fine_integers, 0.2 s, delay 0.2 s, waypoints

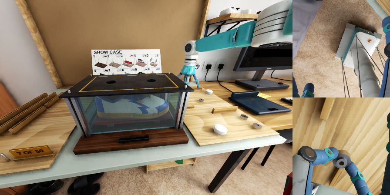R 516 -565 64, 0 0 -100, -72 70 0, 18, tips 0 -15 122, 78 0 121, 0 16 123, -76 0 121. L 366 333 260, 1 0 -100, 89 -45 1, 126, tips 0 73 124, 96 0 109, 0 -73 124, -96 0 109. Base. Head -32 29. Camera 154 -48 297, 74 -47 -48, -53 -85 0
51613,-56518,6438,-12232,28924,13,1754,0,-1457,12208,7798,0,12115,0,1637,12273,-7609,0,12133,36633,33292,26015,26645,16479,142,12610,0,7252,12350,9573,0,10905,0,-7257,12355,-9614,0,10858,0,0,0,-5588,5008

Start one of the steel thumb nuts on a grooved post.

51652,-56573,15779,-12061,28969,-20,280,0,24,11324,7762,0,12133,0,-713,10916,-7614,0,12127,36600,33295,26021,26643,16476,147,12610,0,7242,12355,9549,0,10931,0,-7266,12367,-9584,0,10933,-11,0,-5,-5566,5007
